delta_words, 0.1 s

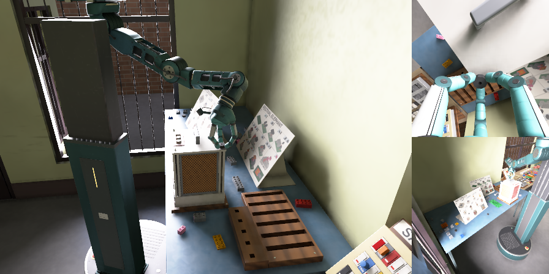R 59 508 964, 0 100 0, 79 0 62, 22, tips 0 -19 152, 17 10 151, -17 10 152. Base. Camera 1565, 0 44 90, 100 1 0

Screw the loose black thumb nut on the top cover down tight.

R up 1 near 1 ccw 2 open 1t500499500i501501500m499501500 B500500500
